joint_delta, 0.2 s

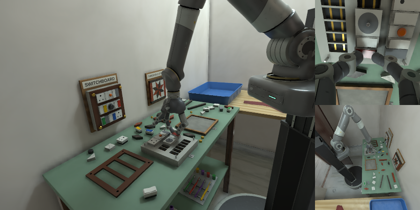R joints -2 41 -22 124 34 26 -22, 471 -129 896, 0 0 -100, 79 -62 0, 14, tips 0 -20 175, 30 120 161, 0 18 177, -30 124 157. Torso joints 870. Base. Camera 532 602 1291, 2 -94 -33, -100 0 -8

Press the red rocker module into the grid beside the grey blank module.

R514519516493514487493486t500512496i500498501m500482493r500494505 T499 B500500500
